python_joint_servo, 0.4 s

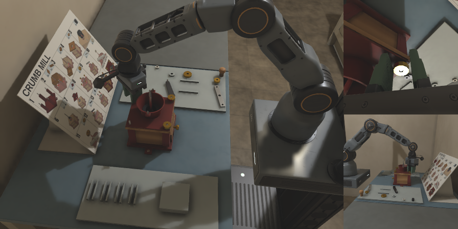R joints 1 38 81 0 61 -46, 591 -5 123, -1 0 -100, 71 -70 -1, 29. Torso joints 520. Base. Camera 399 614 782, 7 -64 -77, -99 -12 2
arm.servo_j([0.011, 0.671, 1.420, 0.002, 1.057, -0.806])
arm.gripper.move(0.029)
torso.move(0.520)
base.move(0.000, 0.000, 0.000)

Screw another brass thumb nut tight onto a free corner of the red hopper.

arm.servo_j([0.024, 0.637, 1.479, 0.000, 1.026, -0.816])
base.move(0.000, 0.000, -0.001)
